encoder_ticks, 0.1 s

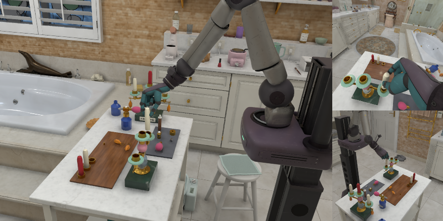R joints 6 28 -18 119 -83 -36 94, 521 -41 1081, 8 46 -88, 99 -17 0, 5, tips 15 34 124, 15 63 126, 6 45 63, -10 43 56, -22 42 51. Torso joints 821. Base. Camera 311 981 1602, 12 -89 -44, -99 -15 4
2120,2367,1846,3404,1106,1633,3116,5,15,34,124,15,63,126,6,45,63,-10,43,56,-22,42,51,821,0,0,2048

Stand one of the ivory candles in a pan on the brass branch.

2124,2375,1847,3407,1117,1630,3102,0,20,74,102,25,19,99,6,45,63,-10,43,56,-22,42,51,821,0,0,2048
